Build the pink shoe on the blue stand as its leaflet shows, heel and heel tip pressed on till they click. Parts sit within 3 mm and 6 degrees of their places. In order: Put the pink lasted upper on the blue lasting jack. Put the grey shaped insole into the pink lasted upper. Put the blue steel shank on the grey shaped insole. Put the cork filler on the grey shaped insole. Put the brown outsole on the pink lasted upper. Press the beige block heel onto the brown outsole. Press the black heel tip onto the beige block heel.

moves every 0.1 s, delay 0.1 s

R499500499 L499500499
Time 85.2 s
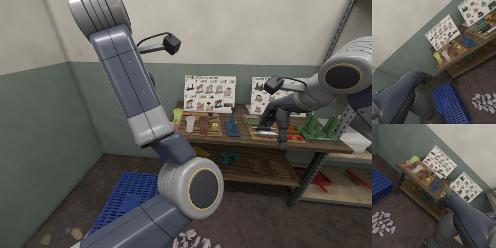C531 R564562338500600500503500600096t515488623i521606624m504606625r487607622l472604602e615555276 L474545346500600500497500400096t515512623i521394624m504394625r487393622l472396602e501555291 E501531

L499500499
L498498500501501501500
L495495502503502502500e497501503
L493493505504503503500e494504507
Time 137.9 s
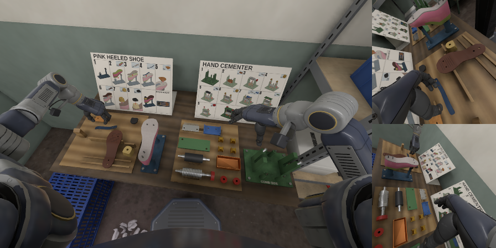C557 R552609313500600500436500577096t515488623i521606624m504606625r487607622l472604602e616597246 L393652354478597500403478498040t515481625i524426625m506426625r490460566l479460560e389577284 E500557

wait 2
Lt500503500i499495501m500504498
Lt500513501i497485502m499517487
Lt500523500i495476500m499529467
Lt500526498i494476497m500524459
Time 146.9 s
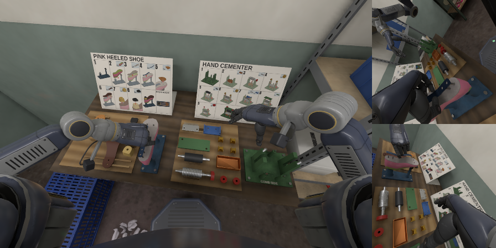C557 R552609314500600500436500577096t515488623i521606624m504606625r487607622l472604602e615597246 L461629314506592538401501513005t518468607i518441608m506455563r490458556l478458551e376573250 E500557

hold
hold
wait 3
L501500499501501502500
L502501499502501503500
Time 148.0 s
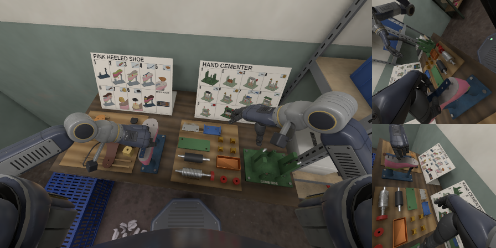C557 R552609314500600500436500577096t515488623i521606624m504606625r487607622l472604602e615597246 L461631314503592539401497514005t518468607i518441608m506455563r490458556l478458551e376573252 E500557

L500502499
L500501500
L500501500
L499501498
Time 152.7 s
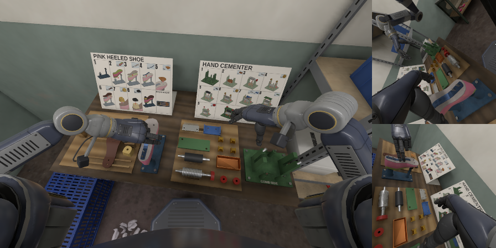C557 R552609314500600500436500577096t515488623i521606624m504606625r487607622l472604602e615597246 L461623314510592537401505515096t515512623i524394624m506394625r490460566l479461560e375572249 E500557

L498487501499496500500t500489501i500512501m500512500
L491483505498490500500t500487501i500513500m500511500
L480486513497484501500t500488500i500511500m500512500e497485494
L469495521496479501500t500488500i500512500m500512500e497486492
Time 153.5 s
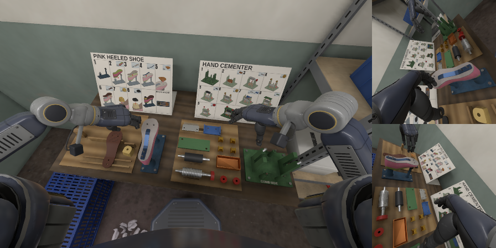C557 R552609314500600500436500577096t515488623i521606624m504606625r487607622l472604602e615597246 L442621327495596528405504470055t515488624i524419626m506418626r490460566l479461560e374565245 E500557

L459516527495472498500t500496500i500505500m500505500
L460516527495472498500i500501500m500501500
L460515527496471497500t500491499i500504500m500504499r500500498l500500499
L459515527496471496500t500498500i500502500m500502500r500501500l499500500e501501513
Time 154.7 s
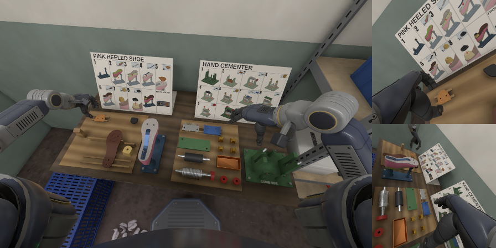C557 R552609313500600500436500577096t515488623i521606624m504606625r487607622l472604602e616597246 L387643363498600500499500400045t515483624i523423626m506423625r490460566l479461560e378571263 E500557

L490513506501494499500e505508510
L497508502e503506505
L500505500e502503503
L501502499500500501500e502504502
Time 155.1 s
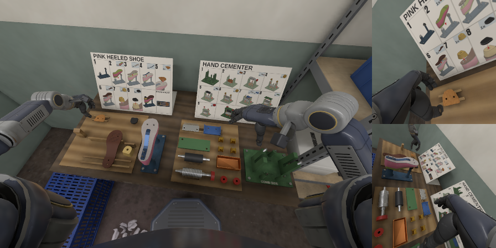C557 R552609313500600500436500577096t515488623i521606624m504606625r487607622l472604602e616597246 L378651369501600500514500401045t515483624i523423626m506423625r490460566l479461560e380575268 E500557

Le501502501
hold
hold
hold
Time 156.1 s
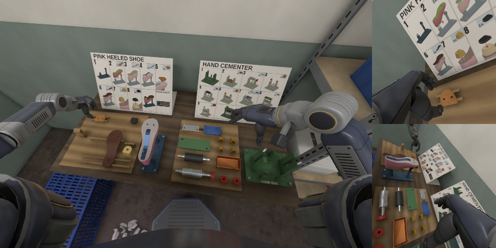C557 R552609313500600500436500577096t515488623i521606624m504606625r487607622l472604602e616597246 L380653369500600500514500401045t515483624i523423626m506423625r490460566l479461560e381576269 E500557

L508520500
L503518499
L501513499e504505505
L500507499
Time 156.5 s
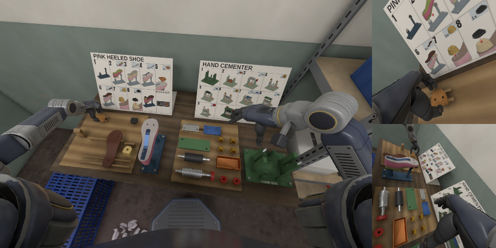C557 R552609313500600500436500577096t515488623i521606624m504606625r487607622l472604602e615597246 L383662369500600500514500401045t515483624i523423626m506423625r490460566l479461560e383581270 E500557

L500503499
L501501499
hold
hold
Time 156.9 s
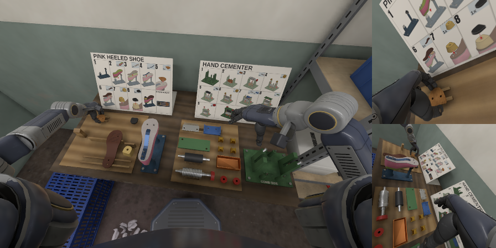C557 R552609313500600500436500577096t515488623i521606624m504606625r487607622l472604602e615597246 L383664369500600500514500401045t515483624i523423626m506423625r490460566l479461560e384582271 E500557

hold
L500499499
Lt500496500i500504500m500504500
Lt500495500i500505500m500505500
Lt500495500i500505500m500505500
Lt500496500i500506500m500505500
Lt500496500i500506500m500505500
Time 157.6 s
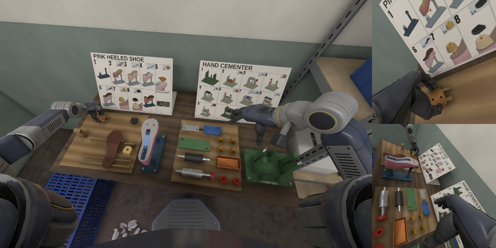C557 R552609313500600500436500577096t515488623i521606624m504606625r487607622l472604602e615597246 L383664369500600500514500401036t515479624i523428626m506428625r490460566l479461560e384582271 E500557

Lt500496500i500506500m500505500
Lt500501500i500506500m500501500
Li500506500
Lt500498499i500501499m500502499
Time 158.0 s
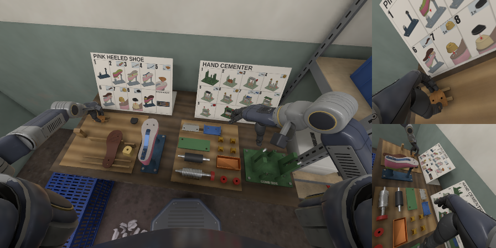C557 R552609313500600500436500577096t515488623i521606624m504606625r487607622l472604602e615597246 L383664369500600500514500401030t515478625i523435626m506431626r490460566l479461560e384582271 E500557

Lt500492499i500502499m500504499r500500499l500500499
Lt501488498i500504498m500505498r500500497l501500497
Lt501486498i499505499m500506498
Lt501490498i499504499m500505498r500500497l501499497
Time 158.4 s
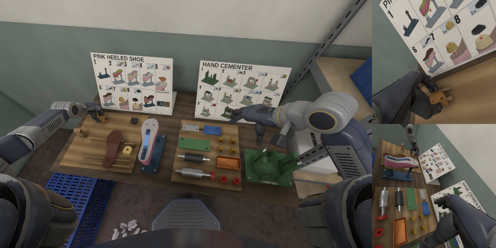C557 R552609313500600500436500577096t515488623i521606624m504606625r487607622l472604602e615597246 L383664369500600500514500401029t515478625i524436625m506431626r490460565l479461559e384582271 E500557

Lr500500497l501500497
Ll500500498
Lr500500497l500500498
hold
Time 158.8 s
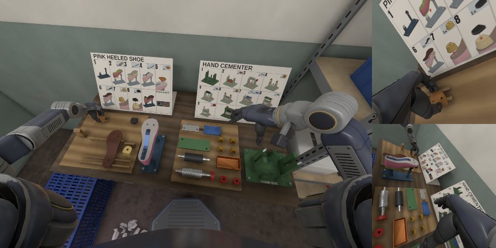C557 R552609313500600500436500577096t515488623i521606624m504606625r487607622l472604602e615597246 L383664369500600500514500401029t515477625i524436625m506431625r491460561l479461555e384582271 E500557

L500498499r500500497l500499498
L500491499
L500481499
L501469499r499499499l500499499
L502459499e491478495
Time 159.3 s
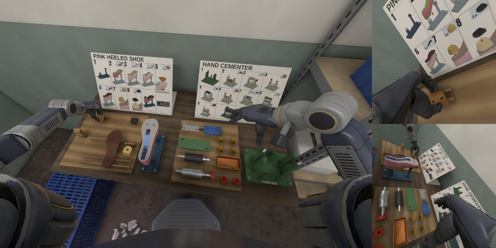C557 R552609313500600500436500577096t515488623i521606624m504606625r487607622l472604602e616597246 L383660369500600500514500401029t515477625i524436625m506431625r491460558l479460553e383580270 E500557

L507450496e489470494
L515447493r500498499l500499499e489467490
L530455487500501499500e492474491
L544467481t501488498e494479490
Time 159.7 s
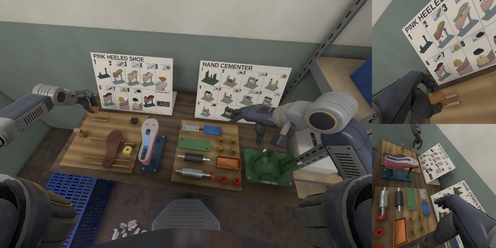C557 R552609313500600500436500577096t515488623i521606624m504606625r487607622l472604602e616597246 L386640368500600501514501401028t515477625i524436625m506431625r490459557l478459552e378568266 E500557

L551478477499501500500t501487497i499505498m500506498e497486495
L554485476e499491499
L555487477t501487497r500499499e500494503
L556488476e502498508
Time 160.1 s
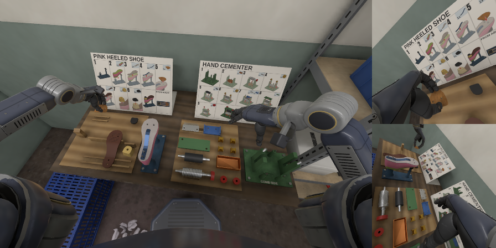C557 R552609313500600500436500577096t515488623i521606624m504606625r487607622l472604602e615597246 L407629359500600500513500401029t515477625i524436625m506431625r490458556l478458551e376561263 E500557

L556487476e504501513
L555487476e506499519
L555488476e509501525
L555488477500501500500e513502531
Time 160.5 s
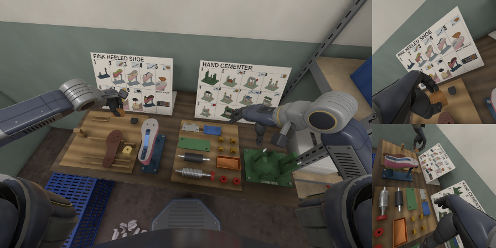C557 R552609313500600500436500577096t515488623i521606624m504606625r487607622l472604602e615597246 L429624350500600500513500401029t515477625i524436625m506431625r490457556l478458551e378560268 E500557

L554488477e517501536
L551490477e520501538
L543496481e521503535
L533503485e521505529
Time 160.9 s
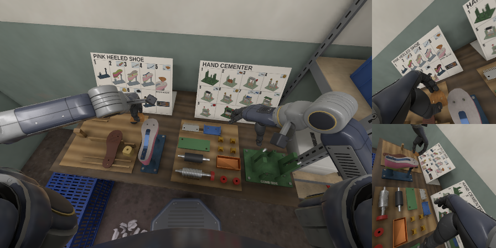C557 R552609313500600500436500577096t515488623i521606624m504606625r487607622l472604602e615597246 L455618338500600501512501401029t515477625i524436625m506431625r490457556l478458551e385561283 E500557

L519508491e513506517
L506510496t500490498i500504499m500505498e504506505
L500507499e500505500
L499504499
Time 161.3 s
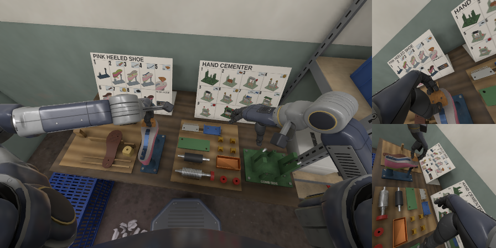C557 R552609313500600500436500577096t515488623i521606624m504606625r487607622l472604602e615597246 L465621334500600500512500401029t515477625i524436625m506431625r490457556l478458551e391563291 E500557

Li499504499
hold
hold
hold
hold
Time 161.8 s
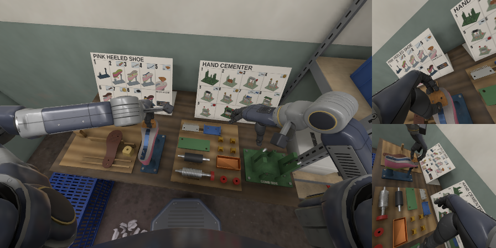C557 R552609313500600500436500577096t515488623i521606624m504606625r487607622l472604602e615597246 L465622334500600500512500401028t515477625i524436625m506431625r490457556l478458551e391564291 E500557

L499499502500505498500
L498500505500509496500
L498500504500507497500
L499501500
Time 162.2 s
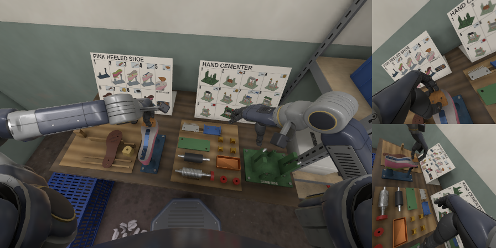C557 R552609313500600500436500577096t515488623i521606624m504606625r487607622l472604602e615597246 L464622336503600500504500400028t515477625i524436625m506431625r490457556l478458551e388564288 E500557

L500502499
L501504499
L501505499
L500505499
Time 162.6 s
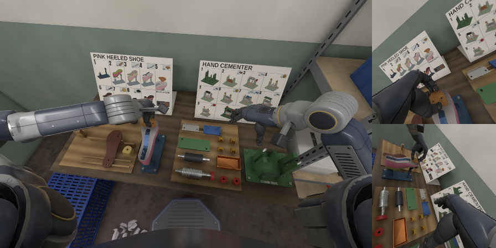C557 R552609313500600500436500577096t515488623i521606624m504606625r487607622l472604602e615597246 L465624336504600500503500400028t515477625i524436625m506431625r490457556l478458551e387565287 E500557

L499505499
L499504498
hold
hold
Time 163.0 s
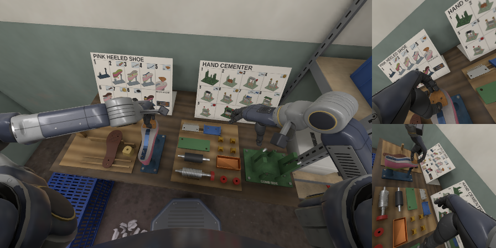C557 R552609313500600500436500577096t515488623i521606624m504606625r487607622l472604602e615597246 L464626336504600500503500400028t515477625i524436625m506431625r490457556l478458551e388566287 E500557

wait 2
Ri501500500r500492501l500499501
Ri502500500m501500500r500462496l502480507
Rm502500500r502437471l505448498
Ri502500500m502500500r502448450l507438471
Rr502475452l505460452
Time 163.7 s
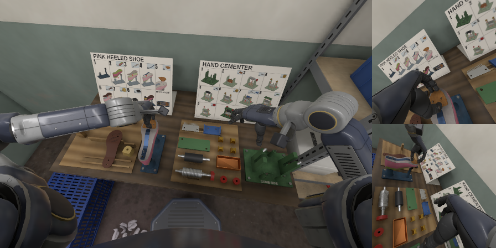C557 R552609313500600500436500577096t515488623i523605624m505606625r488565615l474579609e615597246 L464626336504600500503500400028t515477625i524436625m506431625r490457556l478458551e388566287 E500557

Rr501496474l502488464
Rl500501483
hold
R494500499t500508501i500489501m500492500r500500499l500500497 Lt501492499i499502500m500504499r500501501l500501501
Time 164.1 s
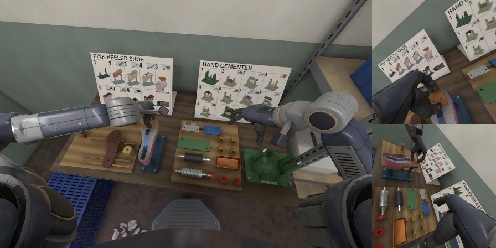C557 R552609313500600500436500577096t515488623i524605624m506606625r490540568l479538564e615597246 L464626336504600500503500400028t515477625i524436625m506431625r490457556l478458551e388566287 E500557

R485501500501499500500t500512501i500485501m500488500 Lt501498499i500496500m500499499r500502504l501502504
R474503500501497499500t500512501i500487500m500488500 L500499499t500505500i500489500m500493500r500502507l501502506
R462504501501496498500t500511500i500496500m500489500 Lt500508500i500487500m500492500r500502508l501502507
R451506502502495497500t500506500i500497500m500495500 L500498500
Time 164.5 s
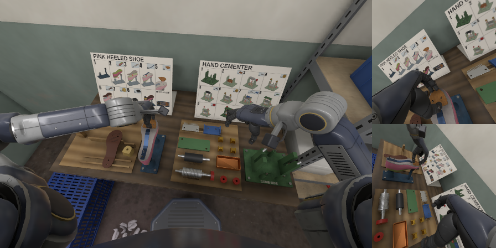C557 R547610314500600500435500576082t515497624i524592626m506597625r490540567l478539560e614597252 L464626336504600500503500400029t515477624i524434625m506430625r490459559l479460553e388566287 E500557

R443507502504494497500t500501500i500499500m501500500 Ll500500502
R438507502504493497500t500508500i500494500m500497500r500501499l501500499e471495564 L499494499r500500501l500500501
R437507501504492497500t500502500i500499500m500498500l501500500e463493563 L499485498r500500501
R437507501505491497500t500508500i500497500m500495500r500500499l500500499e455494556 L494476498
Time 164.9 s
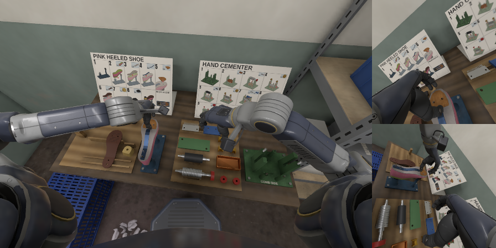C557 R522613315506600505428501569069t515505624i524588625m507590625r490540566l478539559e606596277 L465624336504600500503500400047t515484624i524422625m506423625r490460565l479461559e388565287 E500557

R437507501506490497500t500497500i500502500m500499500r500499500l500500501e449494549 L484469498
R437508501506489497500t500497500r500500501e447492542 L470467498500501500500
R437508501506489497500m500501500 L456468497500501501500
R437507501506489497500 L448470497500501501500
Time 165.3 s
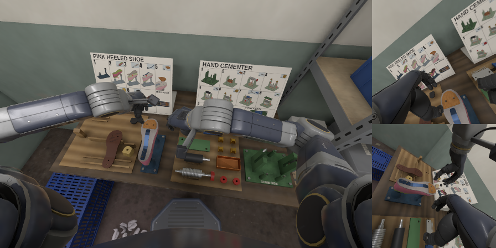C557 R494617317510599513418500558065t515507625i524587625m506587625r490540566l479539560e584592300 L457612335503600500502500400047t515485624i524422625m506422625r490460566l479461560e382557279 E500557

R438507501507489497500 L446472497500501501500e482481443
R439508502507489498500r500500499e447488515 L445474497500501502500e488484446
R439508502506489498500e448487509 L447474497e493492452
R440508503506489499500e449489503 L452476498500501501500e497496461
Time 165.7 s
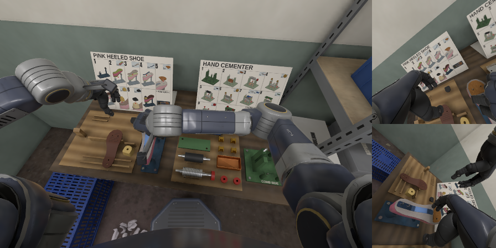C557 R466620318512596524410500543067t515506624i524588625m506587625r490540567l479539560e559588310 L434599335501600500501500400047t515485624i524422625m506422625r490460566l479461560e375549255 E500557

R440508503507489499500e449490499 L459480498e499498471
R440509503507490499500e449490495 L470484498500501501500e499500482
R440510503506490499500e450491490 L482490498e499500491
R447519503506490500500e456496485 L491494499e500500495
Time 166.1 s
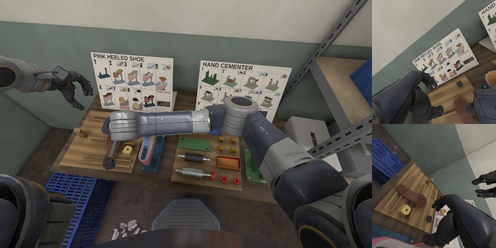C557 R442623320511593534405500530067t515506624i524588625m506588625r490540566l479539560e536583310 L416591334501600500500500400047t515485624i524422625m506422625r490460566l479461560e374549241 E500557

R458533502506491500500e466503483 L496497499
R473542501505492500500 L499498499
R489542501504494501500
R499534502502496501500
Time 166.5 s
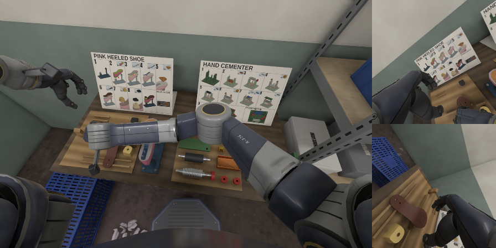C557 R419637321507590544401500515067t515506624i524588625m506588625r490540566l479539560e520583303 L412589334500600500500500400047t515485624i524422625m506422625r490460566l479461560e374549240 E500557

R503523502501498501500
R502512500
R501506499
R501502500
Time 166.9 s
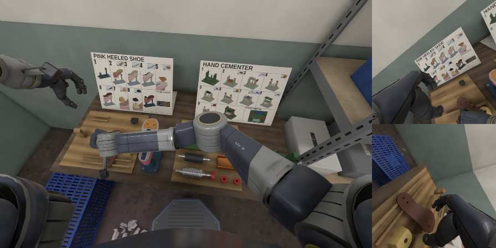C557 R418648321504589546401499512067t515506624i524588625m506588625r490540566l479539560e519588300 L412589334500600500500500400047t515485624i524422625m506422625r490460566l479461560e374548240 E500557

hold
hold
hold
hold
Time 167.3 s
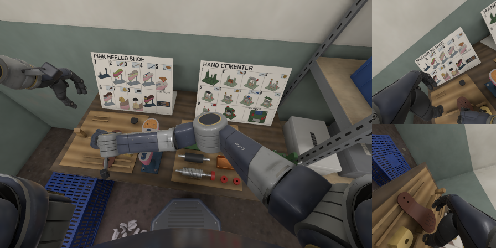C557 R418649322504589546401499512067t515506624i524588625m506588625r490540566l479539560e519589300 L412589334500600500500500400047t515485624i524422625m506422625r490460566l479461560e374548240 E500557

hold
hold
hold
R503498498 L502499499
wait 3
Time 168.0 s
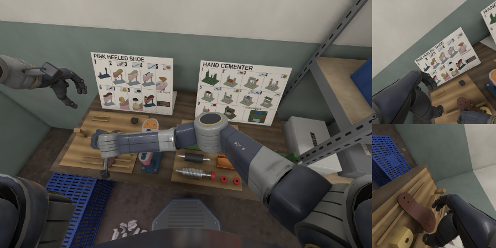C557 R419648321504589546401498512067t515506624i524588625m506588625r490540566l479539560e520589301 L412589335500600500500500400047t515485624i524422625m506422625r490460566l479461560e374548240 E500557

R497504500
R493509501
R490515501500499500500
R491519501
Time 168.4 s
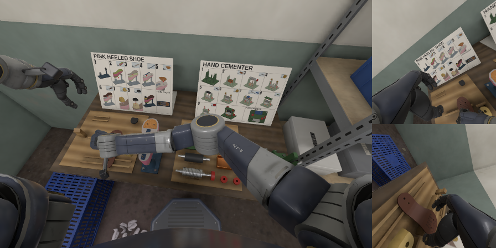C557 R416651322504589546401499512067t515506624i524588625m506588625r490540566l479539560e518589299 L412589334500600500500500400047t515485624i524422625m506422625r490460566l479461560e374548240 E500557

R495520500
R499518500
R501513500
R501507499
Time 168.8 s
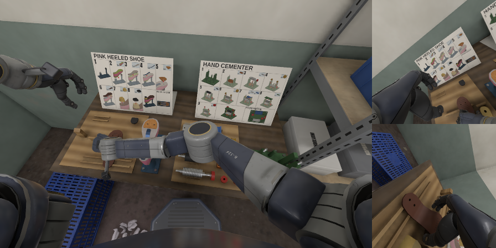C557 R414660323504589546401499511067t515506624i524588625m506588625r490540566l479539560e513591295 L412589335500600500500500400047t515485624i524422625m506422625r490460566l479461560e374548240 E500557

R501503498
R501501499
hold
R501500499
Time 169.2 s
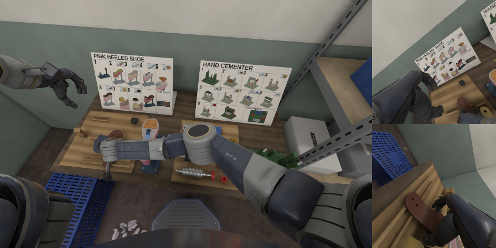C557 R414662323504589546401499511067t515506624i524588625m506588625r490540566l479539560e513592294 L412589335500600500500500400047t515485624i524422625m506422625r490460566l479461560e374548240 E500557

hold
hold
Rt500504500i500496500m500496500
Rt500512500i500488500m500488500
Ri500488500m500488500
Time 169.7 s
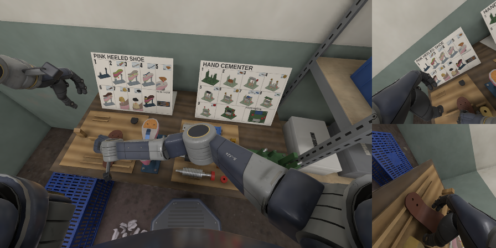C557 R414662322504589546401499511065t515506624i524587625m506587625r490540566l479539560e513592293 L412589335500600500500500400047t515485624i524422625m506422625r490460566l479461560e374548240 E500557

Rt500501500i500498500m500497500
Rt500505500m500499499r500500499l500500499
Rt500512498i499499499m500496498r500500497l501500497
Rt501517498i499495499m500493498
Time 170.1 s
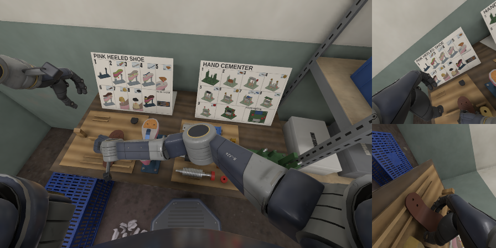C557 R414662322504589546401499511054t515511625i524580626m506581626r490540566l479539560e513592293 L412589335500600500500500400047t515485624i524422625m506422625r490460566l479461560e374548240 E500557

Rt500514498r500500497l501501497
Rt500516498i500491500m500487498r500500497l501500497
Rl501500498
Ri499491499r500500497l500500498
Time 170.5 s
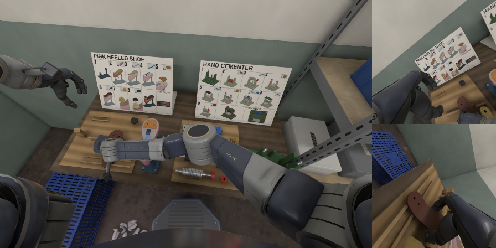C557 R414662322504589546401499511050t515515624i524579625m507581625r490540562l479539556e513592293 L412589335500600500500500400047t515485624i524422625m506422625r490460566l479461560e374548240 E500557

Rt500513498i499495499m499491498
Rt500501500i500501500m500502500r500501500l501500500
Rt501493501i501504501m500510502r500500502l500500501
Rt501491501i500505501m501510502
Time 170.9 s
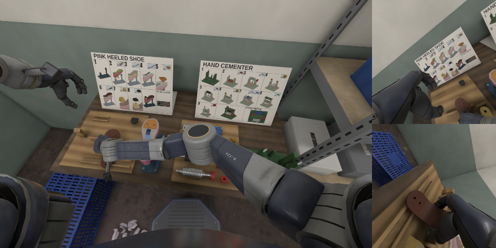C557 R414662322504589546401499511038t515521624i523576625m506573624r490540560l479539554e513592293 L412589335500600500500500400047t515485624i524422625m506422625r490460566l479461560e374548240 E500557

Rt500492500i500505500m500508501l500500501
Rt500494500i500505500m500505500
hold
Rt500498500
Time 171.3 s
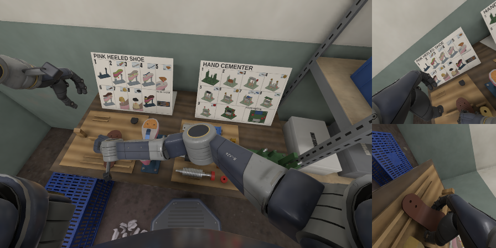C557 R414662322504589546401499511056t515512624i524582626m507584626r491540561l479539556e513592293 L412589335500600500500500400047t515485624i524422625m506422625r490460566l479461560e374548240 E500557

hold
Ri500501500
Rm500499500r500500502l500500502
R501498499
R502497499r500500502
R502497499r500500502l500500502
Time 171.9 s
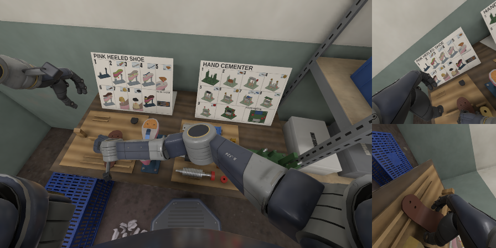C557 R414662322504589546401499511060t515510624i524584626m507585626r491540563l479539557e513592293 L412589335500600500500500400047t515485624i524422625m506422625r490460566l479461560e374548240 E500557

hold
R501499499
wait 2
Rt500508500i500493500m500491500r500500501
Rt500503500i500499500m500498500
Rt500509500i499497500m500496499r499501499l500500499
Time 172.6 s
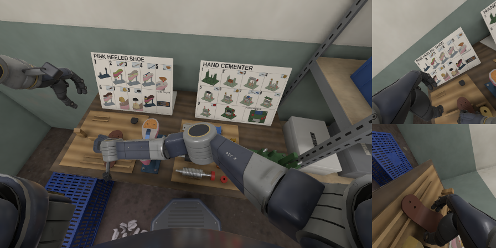C557 R414661322504589546401499511057t515511624i524583626m507583626r491540565l479539559e513592294 L412589335500600500500500400047t515485624i524422625m506422625r490460566l479461560e374548240 E500557

Rt500515498i499496499m499494498r500500497l501500497
Rt500516498i499494499m499492498r500500497
Rt500517497i500492499m500488498r500500497l501501497
Ri500492499m500487497r500500497
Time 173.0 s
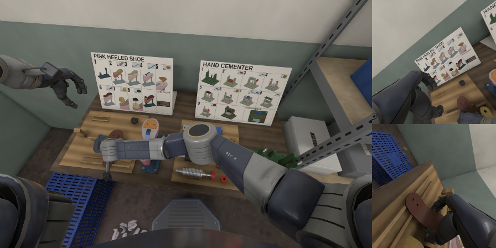C557 R414661322504589546401499511051t516516624i523580625m506583625r490540563l479539557e513592294 L412589335500600500500500400047t515485624i524422625m506422625r490460566l479461560e374548240 E500557

Rr500500497l500500498
Rr500500497l500500498
R501494499e499495503
R501486499t501518497m500489498r500501498l500501498
